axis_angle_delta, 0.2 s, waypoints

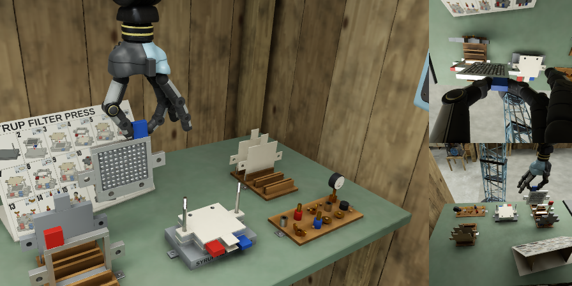R 527 568 1193, 1 0 -100, 41 -91 0, 25, tips 0 -27 176, 30 98 175, 0 22 177, -30 96 176. Base. Camera -208 553 1481, 90 -18 -40, -17 -98 6

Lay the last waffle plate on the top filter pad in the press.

position: 1.3 -5.8 -0.1; rotation: -0.30 0.95 0.06 0.3; gripper: 1.0; thumb: 0.0 2.6 -1.1; index: 0.0 -0.2 0.1; middle: 0.0 -3.6 -1.8; ring: 0.0 -0.2 0.1
base: 0.0 0.0 0.0
